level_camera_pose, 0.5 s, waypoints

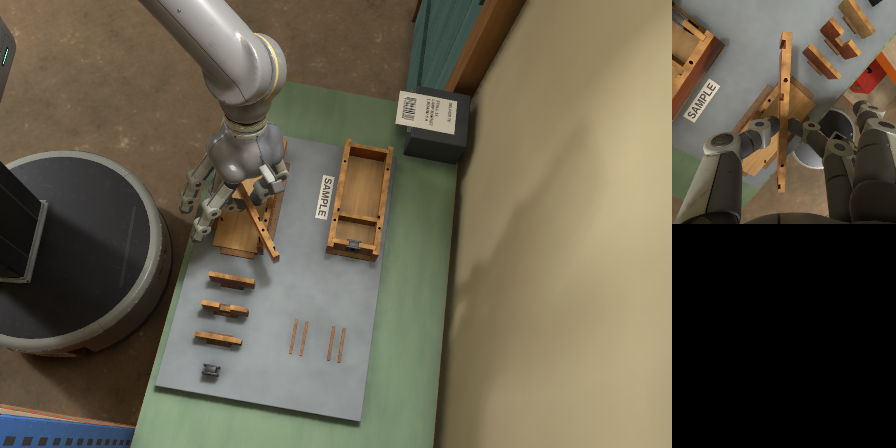R -69 856 381, -3 98 -21, -88 -13 -46, 6, tips 0 -17 175, 30 98 175, 0 13 177, -30 95 176. Base. Camera 969, 9 93 37, 100 -9 0
R483714345497598479412487454006t500500500i500500500m500500500r500500500 B500500500

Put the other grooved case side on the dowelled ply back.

R473716359485598484402487513000t500508497m500488495
